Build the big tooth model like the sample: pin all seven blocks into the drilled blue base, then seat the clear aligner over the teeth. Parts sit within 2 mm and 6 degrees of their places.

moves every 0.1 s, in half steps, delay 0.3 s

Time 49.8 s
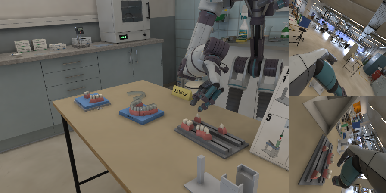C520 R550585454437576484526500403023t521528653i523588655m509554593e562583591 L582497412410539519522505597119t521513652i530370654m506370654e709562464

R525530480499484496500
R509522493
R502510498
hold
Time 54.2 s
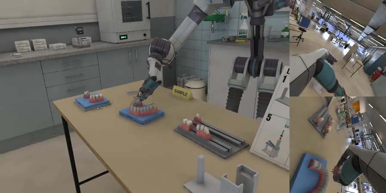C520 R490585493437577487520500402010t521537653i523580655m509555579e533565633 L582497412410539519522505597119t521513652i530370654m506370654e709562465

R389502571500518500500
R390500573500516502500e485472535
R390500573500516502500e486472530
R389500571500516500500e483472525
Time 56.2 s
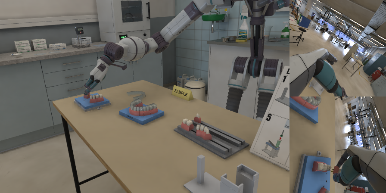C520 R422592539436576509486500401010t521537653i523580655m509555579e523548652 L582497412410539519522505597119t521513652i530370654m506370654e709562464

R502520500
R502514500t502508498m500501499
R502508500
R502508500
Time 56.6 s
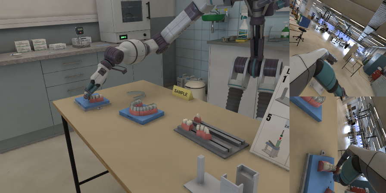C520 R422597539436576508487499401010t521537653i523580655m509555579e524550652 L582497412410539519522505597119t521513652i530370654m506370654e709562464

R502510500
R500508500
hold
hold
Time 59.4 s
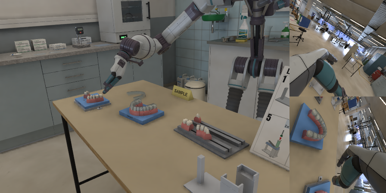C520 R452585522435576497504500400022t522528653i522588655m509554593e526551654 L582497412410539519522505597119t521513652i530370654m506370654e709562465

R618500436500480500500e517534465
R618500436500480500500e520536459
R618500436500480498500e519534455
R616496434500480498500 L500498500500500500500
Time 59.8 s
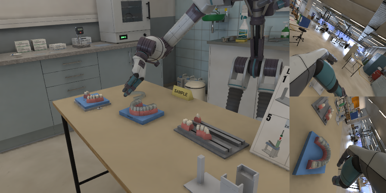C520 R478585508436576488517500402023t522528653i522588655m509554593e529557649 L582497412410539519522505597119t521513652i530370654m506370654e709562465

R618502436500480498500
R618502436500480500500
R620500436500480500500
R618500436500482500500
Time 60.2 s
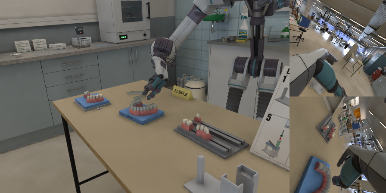C520 R503585493439576480532500405023t522528653i522588655m509554593e534564639 L582497412410539519522504597119t521513652i530370654m506370654e709562464

R616502436500482498500
R612506439500480498500e535528434
R601514444500482498500
R582522455500486500500
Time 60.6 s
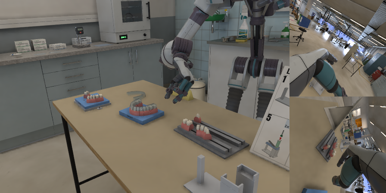C520 R529585478442576471544500410023t522528653i522588655m509554593e539571626 L582497412410539519522504597119t521513652i530370654m506370654e709562464

R552528472500492500500
R526528486500496498500
R510518497
R502506500500498500500
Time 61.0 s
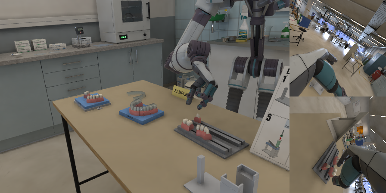C520 R549588467445576465554501416023t522528653i522588655m509554593e546577613 L582497412410539519522504597119t521513652i530370654m506370654e709562464

hold
hold
R500522500
R498544500
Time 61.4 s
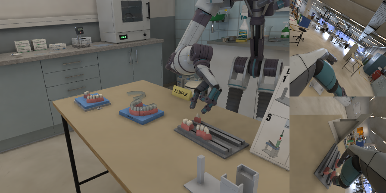C520 R551592466446576465555501417023t522528653i522588655m509554593e548578612 L582497412410539519522505597119t521513652i530370654m506370654e709562464

R498552500
R500544500t500502500i500498500
R502526500t500505500i501495500
R500510500
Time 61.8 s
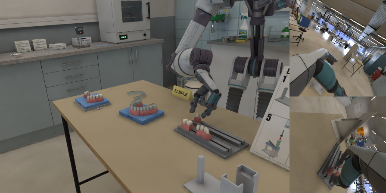C520 R550598466446577465555501417023t522528653i522588655m509554593e549578613 L582497412410539519522504597119t521513652i530370654m506370654e709562464

Rt499504500i500495500
Rt500504500i500495500
Rt500504500i500495500
R500500500t500504500i501495500
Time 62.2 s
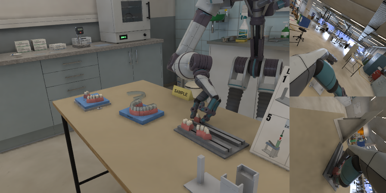C520 R551602466446576465555500417016t522532653i523583655m509554593e550579615 L582497412410539519522505597119t521513652i530370654m506370654e709562464

R500496500t500500499i500498500
R500476500t500503499i500496499m500500499
R496452503t501507498i501492497m500499496
R479434511500498500500t501508499
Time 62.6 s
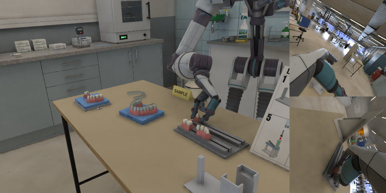C520 R551602466446576465555500417011t521535653i523579655m509554593e550579615 L582497412410539519522505597119t521513652i530370654m506370654e709562464

R459430526500494498500t501509498i501493498m500500496
R428444545500490498500m500500496
R404466559500486500500m500500496e416434573
R389486569502484500500m500500496e416422589
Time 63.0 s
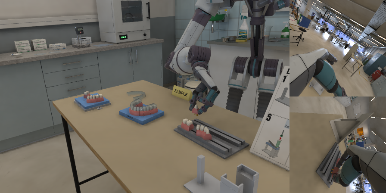C520 R548592467446576464556500417010t521535653i524577654m509553589e546577614 L582497412410539519522504597119t521513652i530370654m506370654e709562464

R381496572502484500500e419410595
R379500573500484498500m500500496e423400594
R381500572500482498500e432396589
R380500575500482500500i501492498m500501497e443398579
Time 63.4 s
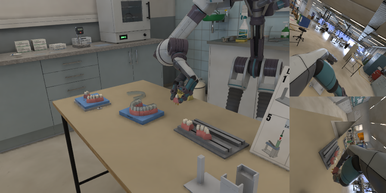C520 R528585480450576459565501424009t522536653i523578655m509554584e530564628 L582497412410539519522504597119t521513652i530370654m506370654e709562464

R377498573500484500500e455406567
R378502575500484500500e468422555
R377500573500484500500m500501498e480440543
R379502573502484500500
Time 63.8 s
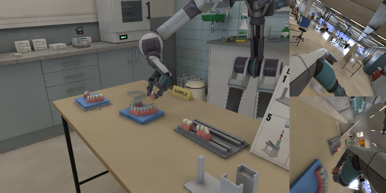C520 R504585496456576452574501433010t522536653i523578655m509554580e516543647 L582497412410539519522505597119t521513652i530370654m506370654e709562464

R381500572500484500500
R383502572500484500500
R381502572502484500500
R381502570502484500500
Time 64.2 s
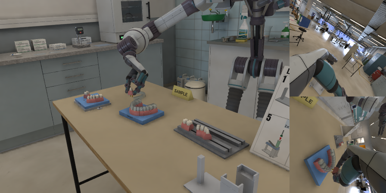C520 R478585512462576447582501443010t522536653i523578655m509556578e511529657 L582497412410539519522505597119t521513652i530370654m506370654e709562464

R381502570502484500500e486496472
R381504572502484502500e480494461
R381502572502484502500e476494449
R383506570504484501500e472494433
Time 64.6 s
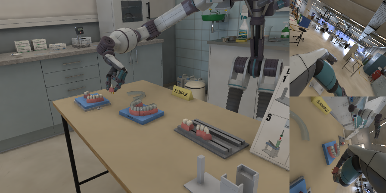C520 R454585527470576442589500454010t522536653i523578655m509556578e510528657 L582497412410539519522505597119t521513652i530370654m506370654e709562464

R387506568504486501500e467488418
R399510558504488501500e468482410
R418518549504490501500e467476404
R446526534504494501500e474482423
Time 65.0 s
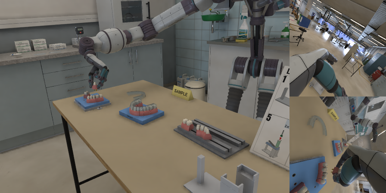C520 R429585543477575438594500466010t522536653i523578655m509556578e505527647 L582497412410539519522504597119t521513652i530370654m506370654e709562464

R468524517504498501500
R487520508
R494510503
R498506502504500501500
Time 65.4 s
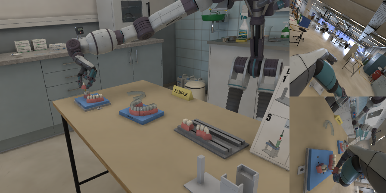C520 R414588552482575436596500472010t522536653i523578655m509556578e499523628 L582497412410539519522504597119t521513652i530370654m506370654e709561465

R500504500
hold
hold
R500510498
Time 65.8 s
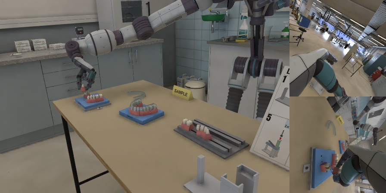C520 R413590553482576437596501473010t522536653i523578655m509556578e498522623 L582497412410539519522505597119t521513652i530370654m506370654e709562464

R499522496500502500500
R499528496
R500528498
R500524502
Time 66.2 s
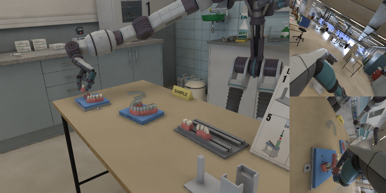C520 R413592553482576438596501473010t522536653i523578655m509556578e498522623 L582497412410539519522505597119t521513652i530370654m506370654e709562464

R500520502500500500500
R500512502
R500508502
R500510502
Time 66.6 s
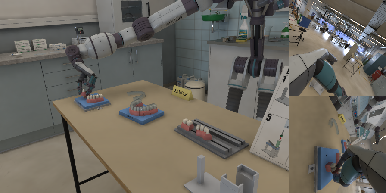C520 R413598553481576438596500472010t522536653i523578655m509556578e498523619 L582497412410539519522504597119t521513652i530370654m506370654e709562464

R500510500
R500506500
hold
hold
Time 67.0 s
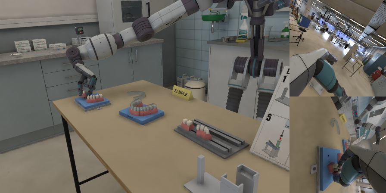C520 R413600553481576437596500472010t521536653i523578655m509556578e498523617 L582497412410539519522505597119t521513652i530370654m506370654e709562464

hold
R500498500
R500494500
R500488500
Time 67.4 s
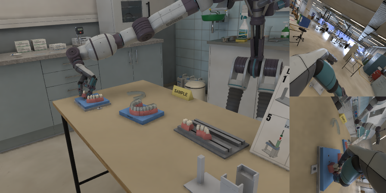C520 R413600553481576437596501472010t521537653i523578655m509556578e498523616 L582497412410539519522504597119t521513652i530370654m506370654e709562464

R500486500
R500490500
hold
hold
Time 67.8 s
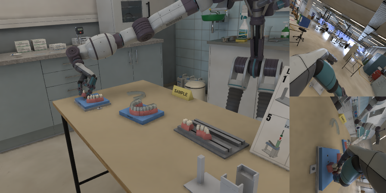C520 R413598553481576438596501472010t521537653i523578655m509556578e498524618 L582497412410539519522504597119t521513652i530370654m506370654e709562464

hold
R499500496500500498500
R499502496499500496500
R499504496
R500508500
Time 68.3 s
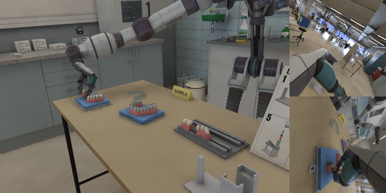C520 R413597553481576438596500472010t521537653i523578655m509556578e498523619 L582497412410539519522504597119t521513652i530370654m506370654e709562464

R500508502
R500508502
R500508502
R500510500
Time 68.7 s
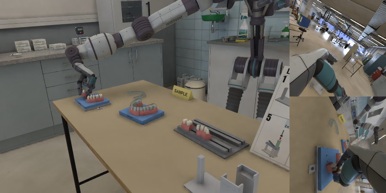C520 R413598552483576437596499472010t521537653i523578655m509556578e497522615 L582497412410539519522504597119t521513652i530370654m506370654e709562464

R500508500t502507499
hold
hold
hold
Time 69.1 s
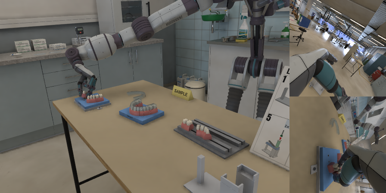C520 R413600553483576437596499472010t521537653i523578655m509556578e497522613 L582497412410539519522505597119t521513652i530370654m506370654e709562464

R500508500
R500516500t501506499i501494499
Rt500502500i500498500
Rt500499500i500501500
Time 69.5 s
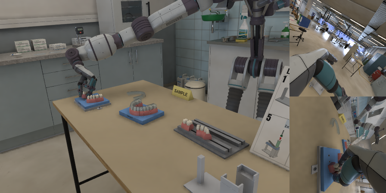C520 R413601553483576437596499472011t522536653i523578655m509556578e497522612 L582497412410539519522505597119t521513652i530370654m506370654e709562464

hold
Rt500499500
Ri500501500
Rt501497500i500503500
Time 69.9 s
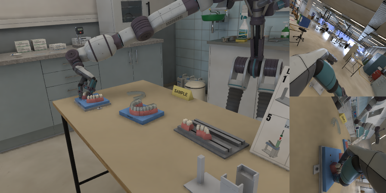C520 R413603553483576437596499472012t522535653i523579655m509556578e497522609 L582497412410539519522504597119t521513652i530370654m506370654e709562464

Rt500494500i499507500m500499504
Rt500495500m500499507
Rt499498500m500501509
R500496500m500500508
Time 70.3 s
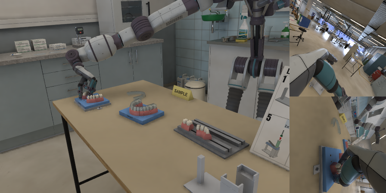C520 R413603553483576437596499472014t522534653i523581655m509556578e497522609 L582497412410539519522504597119t521513652i530370654m506370654e709562464

R500476500m499500506
R502454500t500499500i500501500m499499504
R515434490498498500500t500497500i500502500
R535428477498494500500m500500502e508504582
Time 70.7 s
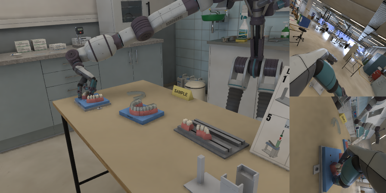C520 R413602552483576437596499472021t521529653i522587655m509555588e497522610 L582497412410539519522504597119t521513652i530370654m506370654e709562464

R560444455498488500500e510506567
R583466435498482500500
R597488421498480498500
R601496418498478498500
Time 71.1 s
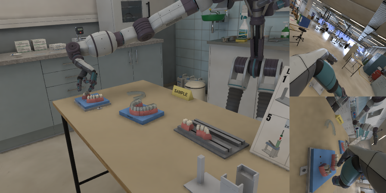C520 R416590550483576437596499473024t521527653i522588655m508554592e499524625 L582497412410539519522505597119t521513652i530370654m506370654e709562464

R603500418500476498500e509522495
R605500416500476498500e508520485
R605500416498478498500e509522476
R605500416498478498500e509524468
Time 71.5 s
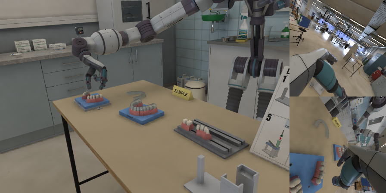C520 R436585534491576436599500487025t521527653i522589655m508554593e502528632 L582497412410539519522504597119t521513652i530370654m506370654e709562464

R603502418500478498500e508524460
R605502416500478498500e509526452
R603498416500478500500e508524448
R603500418500478500500e510522442
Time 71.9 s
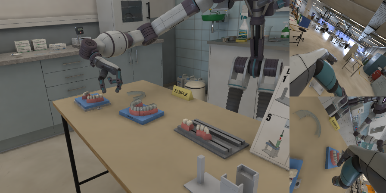C520 R458585516502576435600500503025t521527653i522589655m508554593e504532628 L582497412410539519522505597119t521513652i530370654m506370654e709561464

R603502418500478498500e511522436
R603498416498478500500e512520429
R605502416500478500500e515520425
R605498416500478500500e518518420
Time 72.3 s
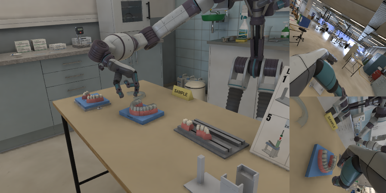C520 R481585498512576437598500519025t521527653i522589655m508554593e506537618 L582497412410539519522504597119t521513652i530370654m506370654e709562464

R603500418500478500500e520516416
R601500418500480500500e523514414
R601502418500480500500e527512411
R599504420500480500500e531508410
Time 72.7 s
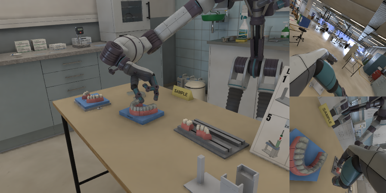C520 R504585480522576439594500535025t521527653i522589655m508554593e509542602 L582497412410539519522505597119t521513652i530370654m506370654e709562464

R587514430500482500500e532508418
R570522443500486500500e530508431
R547528463500490500500e524508456
R523524480
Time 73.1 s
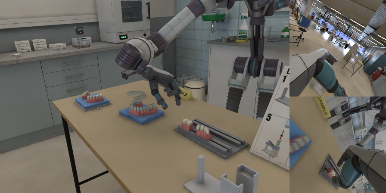C520 R526586462531576444587500549025t521527653i522589655m508554593e514544583 L582497412410539519522504597119t521513652i530370654m506370654e709561464

R507516495
hold
hold
hold
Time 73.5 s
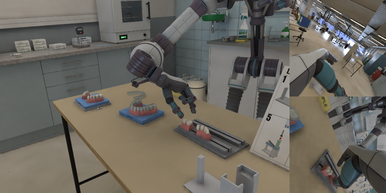C520 R537591453536576446583500556025t521527653i522589655m508554593e519546572 L582497412410539519522504597119t521513652i530370654m506370654e709562464

R500524500
R500544500
R500552500
R498542498t500503500i500498500
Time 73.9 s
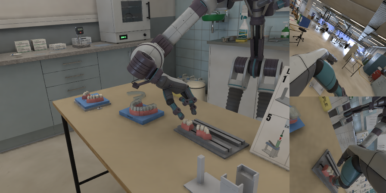C520 R537592453536576446583500555025t521527653i522589655m508554593e520546572 L582497412410539519522505597119t521513652i530370654m506370654e709562464

R500528500t500506500i500494500
R500512502t500506500
Rt500505500i500494500
Rt500505500i501494500
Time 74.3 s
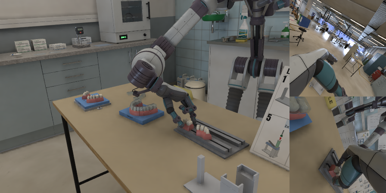C520 R537601453536576446583500555024t521527653i522589655m508554593e522548571 L582497412410539519522505597119t521513652i530370654m506370654e709562464

Rt500504500i501494500
Rt500501499i500497499
R500498500t501505498i501494498m500500498
R500478500t501508498i501492498m500499496
